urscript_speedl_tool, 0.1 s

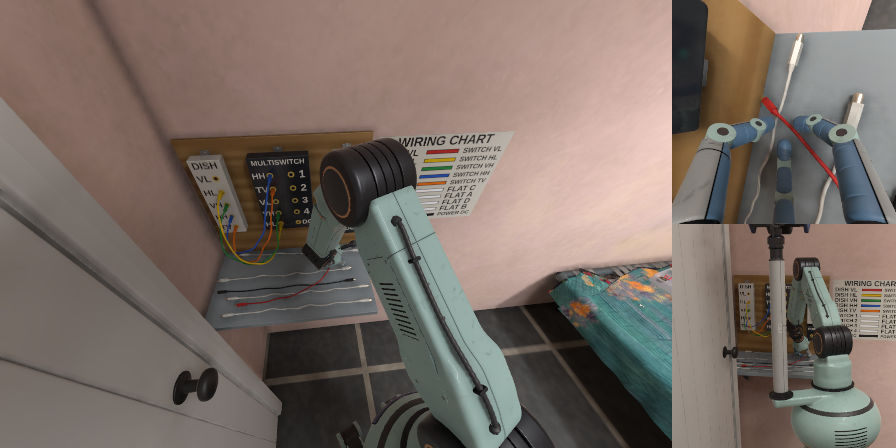R -7 675 548, 15 78 61, -19 63 -76, 26, tips 0 -21 146, 18 11 147, -18 11 147. Base. Head -25 43. Camera 1544, 0 69 73, 100 0 0

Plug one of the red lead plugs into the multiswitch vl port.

speedl(in_tool([0.004, 0.015, 0.019, 0.00, -0.03, -0.03]), a=5)
rq_move(208)
set_thumb([0.000, 0.000, 0.000])
set_index([0.000, 0.000, 0.000])
set_middle([0.000, 0.000, 0.000])
set_base([0.000, 0.000, 0.00])
set_head([0.00, 0.00])
